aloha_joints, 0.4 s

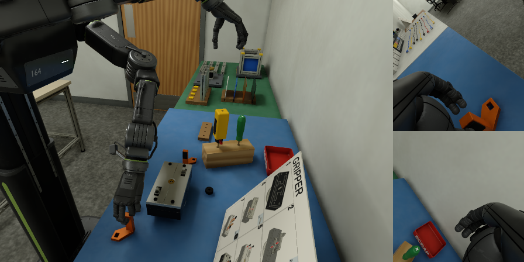R joints 106 -10 -90 49 77 -71 45, 624 141 441, 2 -1 -100, 96 29 1, 58, tips 12 4 105, 18 74 106, 3 75 106, -11 75 102, -23 77 91. L joints 65 -9 -103 62 86 -36 -22, 416 -222 76, 0 0 -100, 1 100 0, 27, tips 13 -19 105, 20 -59 105, 5 -59 106, -8 -34 56, -18 -33 50. Torso joints 876. Base. Camera 646 -591 570, -13 85 -51, 99 16 3
[1.141, -0.156, -1.802, 1.089, 1.492, -0.628, -0.387, 0.34, 0.013, -0.019, 0.105, 0.020, -0.059, 0.105, 0.005, -0.059, 0.106, -0.008, -0.034, 0.056, -0.018, -0.033, 0.050, 1.847, -0.168, -1.562, 0.850, 1.338, -1.242, 0.783, 0.72, 0.012, 0.004, 0.105, 0.018, 0.074, 0.106, 0.003, 0.075, 0.106, -0.011, 0.075, 0.102, -0.023, 0.077, 0.091, 0.876, 0.000, 0.000, 0.000]

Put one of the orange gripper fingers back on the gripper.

[1.046, -0.166, -1.722, 1.020, 1.423, -0.659, -0.460, 0.12, 0.013, -0.029, 0.105, 0.020, -0.051, 0.105, 0.005, -0.049, 0.106, -0.008, -0.034, 0.055, -0.018, -0.033, 0.050, 1.847, -0.168, -1.562, 0.850, 1.339, -1.242, 0.782, 0.73, 0.012, 0.004, 0.105, 0.018, 0.075, 0.106, 0.003, 0.075, 0.106, -0.011, 0.075, 0.102, -0.023, 0.076, 0.091, 0.876, 0.000, 0.000, 0.000]
